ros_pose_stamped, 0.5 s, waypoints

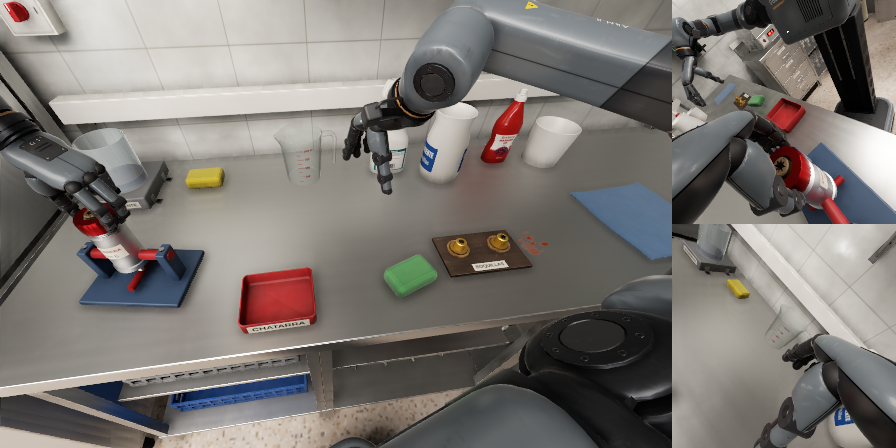R 481 -253 226, 0 0 -100, 100 5 0, 96, tips 17 -13 122, 29 106 123, 6 107 125, -18 107 121. L 591 203 186, -1 1 -100, 58 81 0, 53, tips 16 -10 124, 27 -80 125, 6 -79 126, -13 -40 66. Base. Head -24 46. Camera 124 -33 512, 64 -28 -72, -40 -92 0
right_pose: {position: {x: 0.4813, y: -0.2531, z: 0.2256}, orientation: {x: -0.690, y: -0.723, z: 0.002, w: 0.000}}
right_gripper: {position: 0.0960}
right_thumb: {thumb_x: 0.0168, thumb_y: -0.0127, thumb_z: 0.1219}
right_index: {index_x: 0.0291, index_y: 0.1060, index_z: 0.1235}
right_middle: {middle_x: 0.0056, middle_y: 0.1070, middle_z: 0.1246}
right_ring: {ring_x: -0.0180, ring_y: 0.1068, ring_z: 0.1211}
left_pose: {position: {x: 0.5908, y: 0.2026, z: 0.1862}, orientation: {x: -0.305, y: -0.952, z: -0.002, w: 0.007}}
left_gripper: {position: 0.0529}
left_thumb: {thumb_x: 0.0160, thumb_y: -0.0101, thumb_z: 0.1240}
left_index: {index_x: 0.0265, index_y: -0.0798, index_z: 0.1251}
left_middle: {middle_x: 0.0056, middle_y: -0.0793, middle_z: 0.1260}
left_ring: {ring_x: -0.0131, ring_y: -0.0403, ring_z: 0.0664}
base: {forward: 0.0000, left: 0.0000, turn_left: 0.000}
head: {pan: -0.415, tilt: 0.802}

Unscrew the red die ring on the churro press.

right_pose: {position: {x: 0.4815, y: -0.2527, z: 0.2256}, orientation: {x: -0.690, y: -0.723, z: 0.003, w: 0.000}}
left_pose: {position: {x: 0.5902, y: 0.2020, z: 0.1854}, orientation: {x: 0.173, y: -0.985, z: -0.006, w: 0.007}}
left_gripper: {position: 0.0362}
left_thumb: {thumb_x: 0.0191, thumb_y: -0.0379, thumb_z: 0.1192}
left_index: {index_x: 0.0256, index_y: -0.0673, index_z: 0.1229}
left_middle: {middle_x: 0.0056, middle_y: -0.0658, middle_z: 0.1217}
left_ring: {ring_x: -0.0132, ring_y: -0.0403, ring_z: 0.0616}
head: {pan: -0.412, tilt: 0.801}
